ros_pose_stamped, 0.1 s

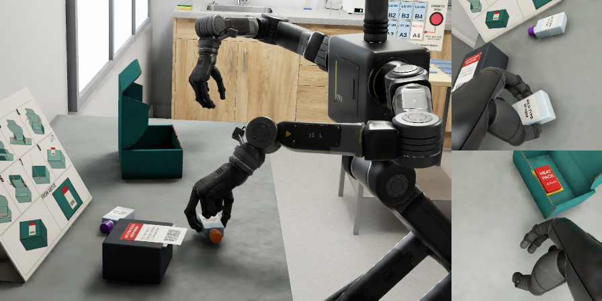R 373 -292 983, -42 4 -91, 77 55 -33, 40, tips 15 19 124, 24 74 125, 7 74 125, -10 40 66, -21 40 59. L 544 376 883, 2 0 -100, -100 -10 -2, 39, tips 15 -17 125, 24 -70 125, 6 -72 125, -10 -41 57, -21 -41 52. Base. Camera 881 1732 1490, -25 -92 -30, -97 25 4
right_pose: {position: {x: 0.3726, y: -0.2916, z: 0.9832}, orientation: {x: -0.468, y: -0.857, z: 0.085, w: 0.198}}
right_gripper: {position: 0.0397}
right_thumb: {thumb_x: 0.0150, thumb_y: 0.0192, thumb_z: 0.1244}
right_index: {index_x: 0.0239, index_y: 0.0739, index_z: 0.1251}
right_middle: {middle_x: 0.0065, middle_y: 0.0739, middle_z: 0.1250}
right_ring: {ring_x: -0.0101, ring_y: 0.0403, ring_z: 0.0662}
right_little: {little_x: -0.0211, little_y: 0.0395, little_z: 0.0591}
left_pose: {position: {x: 0.5441, y: 0.3760, z: 0.8827}, orientation: {x: -0.740, y: 0.672, z: -0.008, w: 0.006}}
left_gripper: {position: 0.0390}
left_thumb: {thumb_x: 0.0154, thumb_y: -0.0172, thumb_z: 0.1245}
left_index: {index_x: 0.0238, index_y: -0.0701, index_z: 0.1251}
left_middle: {middle_x: 0.0063, middle_y: -0.0723, middle_z: 0.1254}
left_ring: {ring_x: -0.0102, ring_y: -0.0411, ring_z: 0.0573}
left_little: {little_x: -0.0215, little_y: -0.0406, little_z: 0.0520}
base: {forward: 0.0000, left: 0.0000, turn_left: 0.000}

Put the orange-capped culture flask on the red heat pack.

right_pose: {position: {x: 0.3724, y: -0.2919, z: 0.9832}, orientation: {x: -0.468, y: -0.857, z: 0.085, w: 0.198}}
right_thumb: {thumb_x: 0.0148, thumb_y: 0.0194, thumb_z: 0.1239}
right_index: {index_x: 0.0239, index_y: 0.0733, index_z: 0.1251}
right_middle: {middle_x: 0.0065, middle_y: 0.0740, middle_z: 0.1250}
right_ring: {ring_x: -0.0102, ring_y: 0.0401, ring_z: 0.0666}
right_little: {little_x: -0.0216, little_y: 0.0395, little_z: 0.0584}
left_pose: {position: {x: 0.5439, y: 0.3755, z: 0.9273}, orientation: {x: -0.740, y: 0.673, z: -0.008, w: 0.006}}
left_gripper: {position: 0.0240}
left_thumb: {thumb_x: 0.0168, thumb_y: -0.0403, thumb_z: 0.1195}
left_index: {index_x: 0.0226, index_y: -0.0584, index_z: 0.1223}
left_middle: {middle_x: 0.0059, middle_y: -0.0606, middle_z: 0.1216}
left_ring: {ring_x: -0.0105, ring_y: -0.0413, ring_z: 0.0571}
left_little: {little_x: -0.0214, little_y: -0.0414, little_z: 0.0512}
base: {forward: 0.0002, left: 0.0000, turn_left: 0.000}
